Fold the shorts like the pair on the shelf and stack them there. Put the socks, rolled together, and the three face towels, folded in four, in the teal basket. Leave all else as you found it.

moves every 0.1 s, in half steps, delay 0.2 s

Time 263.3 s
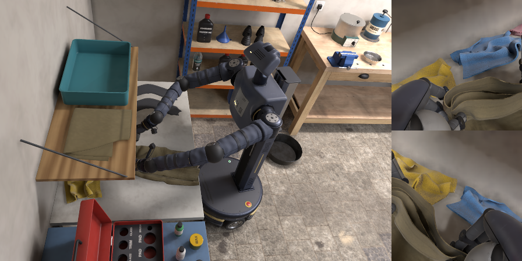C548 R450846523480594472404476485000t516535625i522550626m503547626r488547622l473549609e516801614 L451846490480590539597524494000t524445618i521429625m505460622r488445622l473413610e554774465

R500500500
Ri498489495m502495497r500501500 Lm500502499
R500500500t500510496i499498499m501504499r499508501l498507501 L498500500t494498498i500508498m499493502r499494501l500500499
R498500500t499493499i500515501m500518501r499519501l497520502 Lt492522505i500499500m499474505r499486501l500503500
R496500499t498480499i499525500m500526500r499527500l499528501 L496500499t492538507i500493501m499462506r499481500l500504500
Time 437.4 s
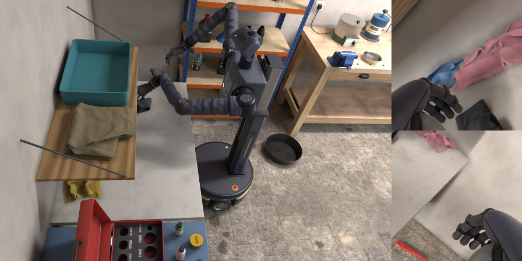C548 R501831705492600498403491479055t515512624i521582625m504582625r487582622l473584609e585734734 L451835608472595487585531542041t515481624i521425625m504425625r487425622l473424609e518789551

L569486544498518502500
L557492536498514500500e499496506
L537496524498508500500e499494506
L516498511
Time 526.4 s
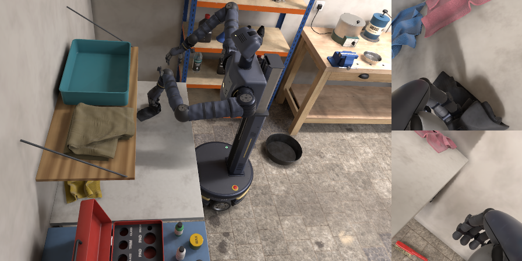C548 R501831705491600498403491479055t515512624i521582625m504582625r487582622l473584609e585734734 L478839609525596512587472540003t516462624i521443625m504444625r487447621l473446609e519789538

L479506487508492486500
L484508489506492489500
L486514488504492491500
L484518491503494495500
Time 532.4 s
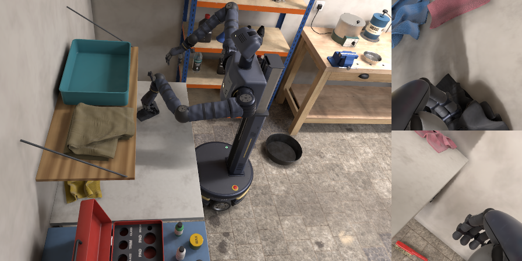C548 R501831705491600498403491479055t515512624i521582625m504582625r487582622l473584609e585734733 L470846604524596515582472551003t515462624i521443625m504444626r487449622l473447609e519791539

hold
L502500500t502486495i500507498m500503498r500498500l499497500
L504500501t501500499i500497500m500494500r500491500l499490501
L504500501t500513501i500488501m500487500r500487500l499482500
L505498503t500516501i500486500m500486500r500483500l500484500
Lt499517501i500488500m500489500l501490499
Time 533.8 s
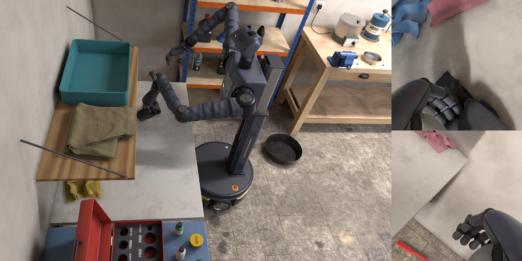C548 R501831705491600498403491479055t515512624i521582625m504582625r487582622l473584609e585734734 L472845605524596515581472551034t515478624i521428625m504429625r487428622l472426609e519791539

hold
hold
hold
L500494500498500502500
L498486498497500505500
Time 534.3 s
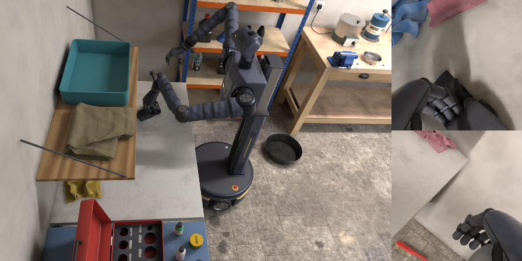C548 R501831705491600498403491479055t515512624i521582625m504582625r487582622l473584609e585734733 L472845606524596515581472551034t515478624i521428625m504429625r487428622l472426609e519791539

L498474498495500507500
L500466500494500509500
L502466502494500513500
L502470500493500516500
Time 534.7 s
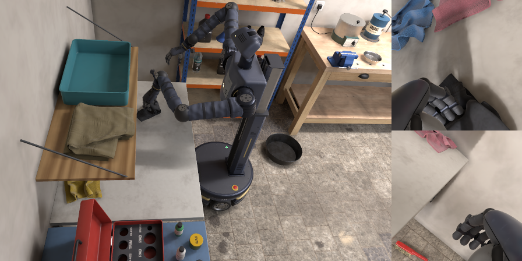C548 R501831705491600498403491479055t515512624i521582625m504582625r487582622l473584609e585734733 L472840605519597511583478552034t515478624i521428625m504429625r487428622l472426609e519788539

L502478500491502516500
L507482503491504516500
L511486506491506518500
L514488510489506520500
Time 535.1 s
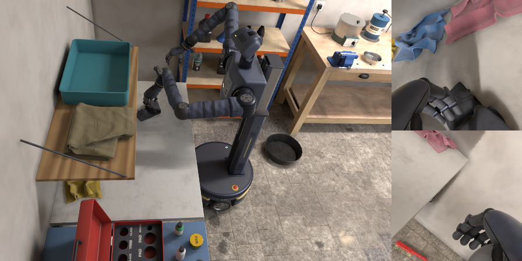C548 R501831705491600498403491479055t515512624i521582625m504582625r487582622l473584609e585734734 L472835605508600505585491551034t515478624i521428625m504429625r487428622l472426609e518785540

L518490511489508520500
L521490513487510521500
L525492514488512523500e497484509
L525494514488514524500
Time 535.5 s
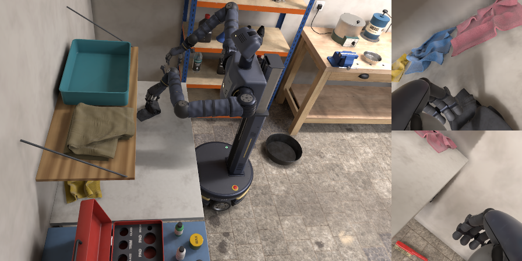C548 R501831705491600498403491479055t515512624i521582625m504582625r487582622l473584609e585734733 L475833607492600497588508546034t515478624i521428625m504429625r487428622l472426609e518784541

L520498511491512518500
L514500508494506511500
L507500503
L502500502498502502500
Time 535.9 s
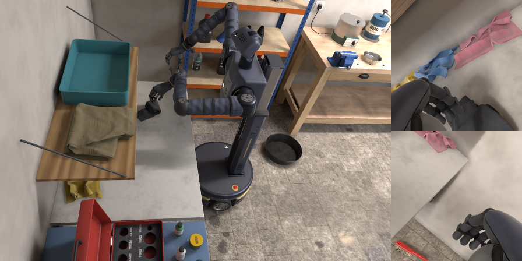C548 R501831705491600498403491479055t515512624i521582625m504582625r487582622l473584609e585734734 L479832610478597491589523538034t515478624i521428625m504429625r487428622l472426609e517782543

hold
L500500500500500500500
Lt500504500i500496500m500496500r500496500l500496500
L502506500t500507500i500493500m500493500r500493500l500493500
L504510499498500502500
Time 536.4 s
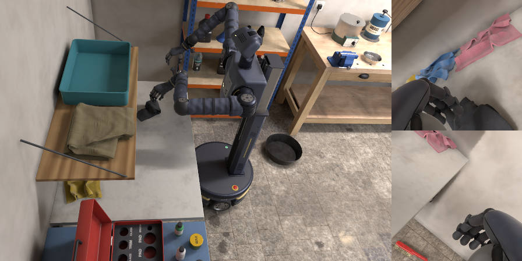C548 R501831705491600498403491479055t515512624i521582625m504582625r487582622l473584609e585734734 L479832610477597491589525537034t515478624i521428625m504429625r487428622l472426609e517782543

L510520498497500507500
L512526500496500509500
L512530500496500509500
L510528500497500509500
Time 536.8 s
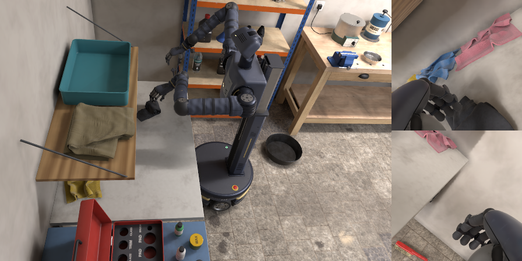C548 R501831705491600498403491479055t515512624i521582625m504582625r487582622l473584609e585734734 L480835610474596489589528537047t515484624i521422625m504422626r487421622l472419609e518784544

L508526499497500507500
L506524499
L504524497e501506506
L500522498
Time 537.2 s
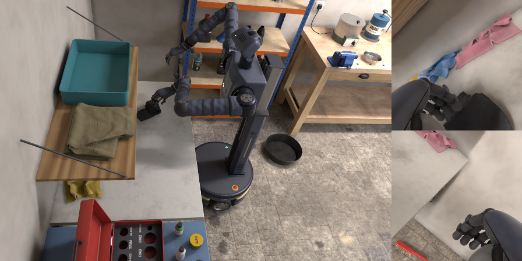C548 R501831705491600498403491479055t515512624i521582625m504582625r487582622l473584609e585734734 L482841609469594487587534536048t515485624i521422625m504422626r487421622l472419609e518788546

L498520498
L500520500
L498518498
L498516498
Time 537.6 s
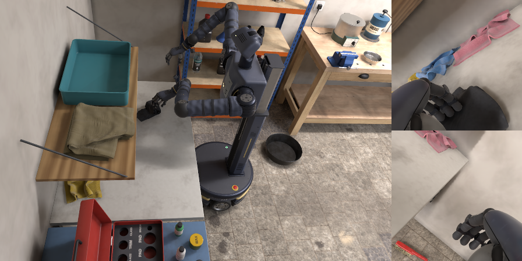C548 R501831705491600498403491479055t515512624i521582625m504582625r487582622l473584609e585734734 L482846609469594487587534536048t515485624i521422625m504422626r487421622l472419609e519789547

L498512498
L498508500
hold
hold
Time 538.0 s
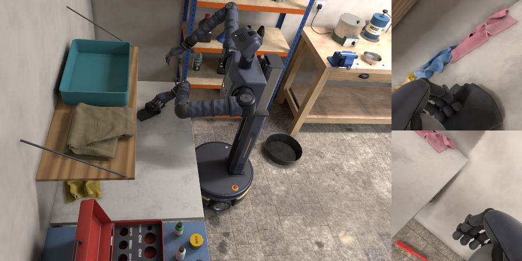C548 R501831705491600498403491479055t515512624i521582625m504582625r487582622l473584609e585734734 L482849609469594487587534536048t515485624i521422625m504422625r487421622l472419609e519791547

hold
L498502498
L498504498
L498506498
Lt501500500
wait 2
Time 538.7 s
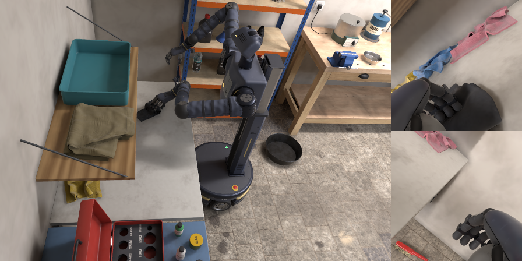C548 R501831705491600498403491479055t515512624i521582625m504582625r487582622l473584609e585734734 L481849609469594487587533536048t514484624i521422625m504422625r487421622l472419609e519791547

hold
Lt501499500i500502500m501502500r500502500l500502500
L497504496t501490500i500510500m500510500r500510500l500510500
L493504497t501488500i500512500m500512500r500512500l500512500
L493502497t500489500i500512500m500511500r500511500l500511500
L495500497t500497500i500506500
L495500497t500497500i500504499
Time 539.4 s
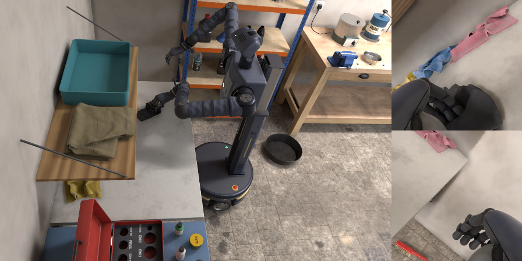C548 R501831705491600498403491479055t515512624i521582625m504582625r487582622l473584609e585734734 L480849609469594487587534536027t515474624i521432626m504432626r487432622l472431609e519791546

L493500497t500499499i500503499m500502499r500506500l500505500
L493502497500498500500t500491498i500507499m500504499r500506500l500506500
L493502497t501484495i499510497m500505498
L493502497500500500500t501481495i499511497m500505498
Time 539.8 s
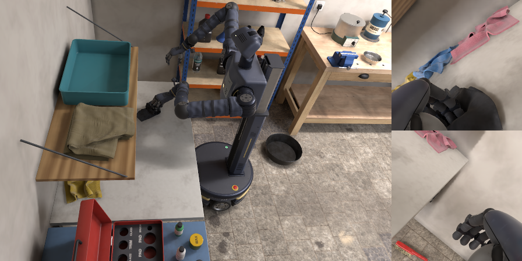C548 R501831705491600498403491479055t515512624i521582625m504582625r487582622l473584609e585734734 L479849608469594487587534537022t515472624i521436625m504435625r487438622l472436609e519791546

L493502495t501487496m500504498r500503499l501502500
Lt501492498i500506498m500503499
Lt501494499i500506499m500503500r500503499
L498502498t500497499i500504499m500502500l500501500
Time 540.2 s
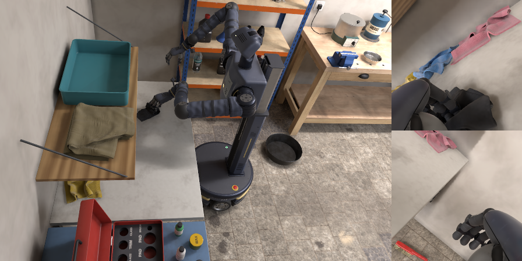C548 R501831705491600498403491479055t515512624i521582625m504582625r487582622l473584609e585734734 L478849608469594487587534536012t516466623i521439625m504438624r487441622l473440609e519791546

Lt500499500i500503500r501503500l500501500
Lt500500501m500501500l500502500
Lt500500501i500502500
Lt500500501r500502500
Lt500499500r500503500l500501500
Lm500501501l500501500
Li500502500
Lr500502499l500501500
Lm500501500r500502499l500501500
hold
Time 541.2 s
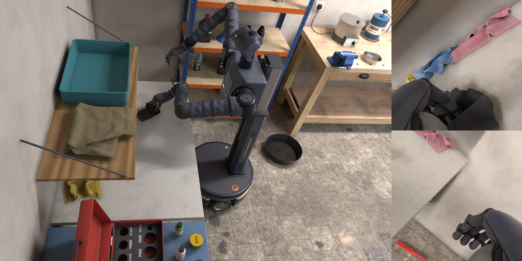C548 R501831705491600498403491479055t515512624i521582625m504582625r487582622l473584609e585734734 L478849608469594487587534536015t516470625i521440626m504440625r487444622l472444609e519791545

Lm500501500r500502500l500501500
hold
Lt500493498i500505498m500502499
Lt501486496i500508497m500504498
Lt501480493i499511496m500506498
Lt501480493i499511496
hold
hold
Lm501505498r500502499
Ll500501500
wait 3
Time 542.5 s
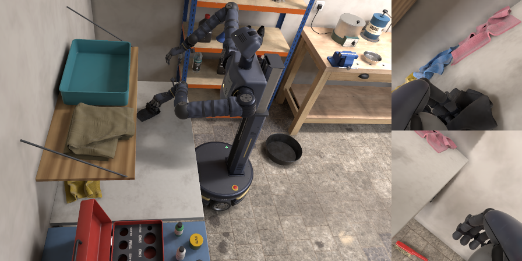C548 R501831705491600498403491479055t515512624i521582625m504582625r487582622l473584609e585734734 L478849608469594487587534536010t515466623i520441625m504441625r487445622l472445609e519791545

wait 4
L500498498
L498492498502498498500
L495484497503498493500
L491476494504498491500m500505498
L488472492506496489500
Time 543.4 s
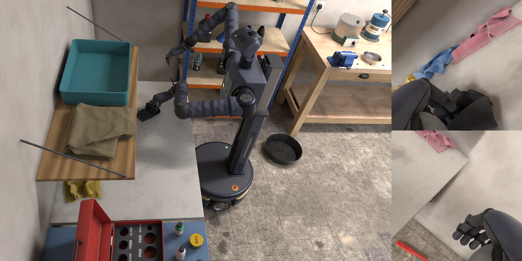C548 R501831705491600498403491479055t515512624i521582625m504582625r487582622l473584609e585734734 L478847607471595487587532537009t515466623i520441625m504442625r487445622l472445609e519790545

L488472492508496486500i500511497
L486476490507496484500r501502499
L482478489507494484500
L479480485509494482500t502481494i499511496m500505498r500503500
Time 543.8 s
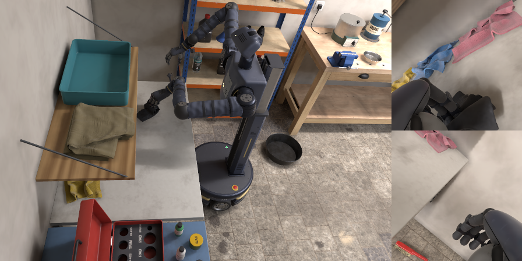C548 R501831705491600498403491479055t515512624i521582625m504582625r487582622l473584609e585734734 L475842606481598491589521541009t515466624i521442625m504442625r487445622l472445609e518787541

L477484484511494480500
L474488482511494480500i499511496m500506498l500501500
L474494482509494482500t502480493i500512496e500490488
L472498481509494482500
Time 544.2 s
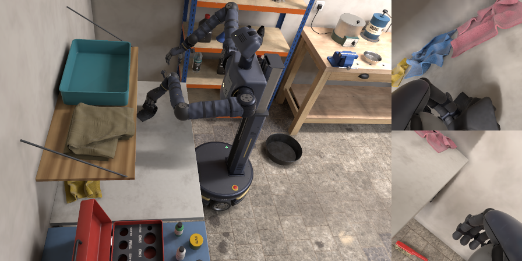C548 R501831705491600498403491479055t515512624i521582625m504582625r487582622l473584609e585734734 L471838603495600498588506546009t515466624i520442625m504443625r487447623l472445609e519786538

L472502481511494482500r501502499l500501500
L474506482511494484500i499512496m501506498
L476510482509494484500
L477512484508494486500r500502499
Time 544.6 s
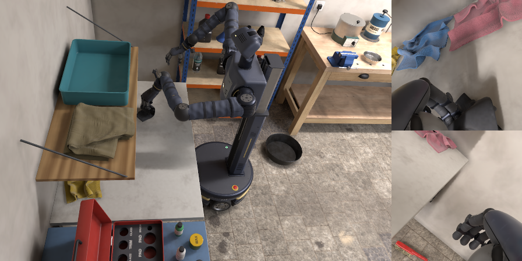C548 R501831705491600498403491479055t515512624i521582625m504582625r487582622l473584609e585734734 L466839599508600505586490550008t515466624i521443625m504443625r487447622l472447609e519785536

L479514485508496488500t502479493l500501500
L481518487506496491500i500512496m500506498r500503499
L484522489504496491500t502478492
L490518492505498493500
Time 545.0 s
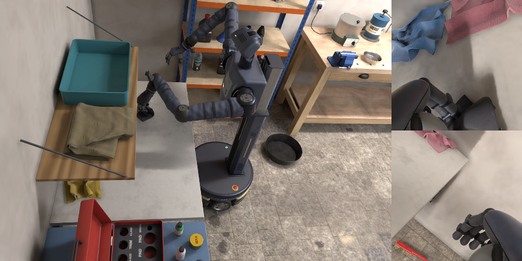C548 R501831705491600498403491479055t515512624i521582625m504582625r487582622l473584609e585734734 L462842596517598511583480552008t515467625i521443626m504444625r487448622l472447609e519787536

L495512495t502477492i499513496m500506498l500501500
hold
L500502500i498513495
Lt502476492i498513495m501507498r500503500l501501500
